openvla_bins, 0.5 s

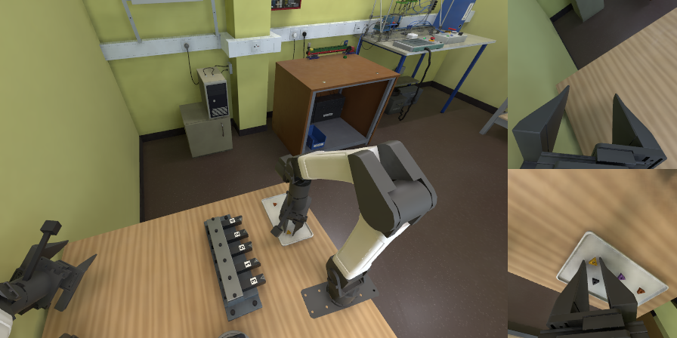R 112 196 716, 2 73 68, -91 -27 31, 24. L -435 203 562, -6 2 100, 88 47 5, 75. Camera 650, 0 -73 -69

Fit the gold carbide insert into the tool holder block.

128 127 129 129 128 129 71 128 128 128 128 128 128 255
